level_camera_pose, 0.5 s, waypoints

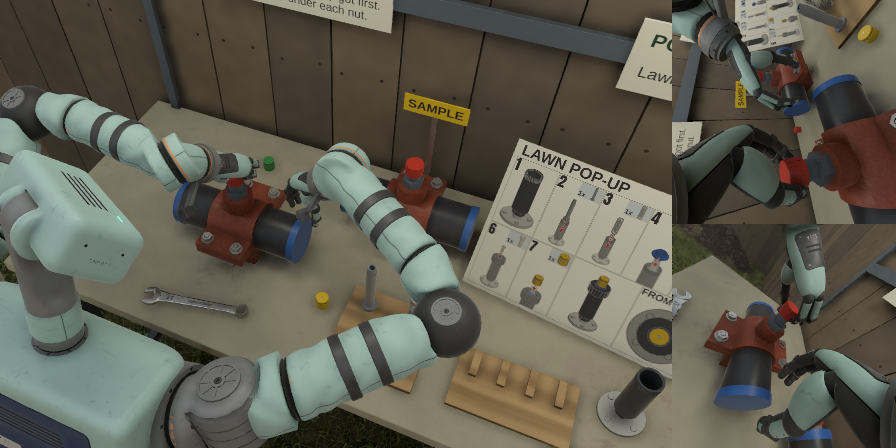R -63 861 738, 0 100 0, -59 0 81, 50, tips 12 8 104, 20 71 105, 6 71 105. L -192 824 795, -17 81 57, -96 0 -29, 28, tips 13 -17 105, 20 -57 105, 5 -57 105. Base. Camera 1018, 0 77 63, 100 1 0
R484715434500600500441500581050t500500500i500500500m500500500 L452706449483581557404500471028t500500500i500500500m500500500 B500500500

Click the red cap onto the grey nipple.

R484715434500600499441500581050 L452706449483581556404500471034t500504500i500497500m500497501
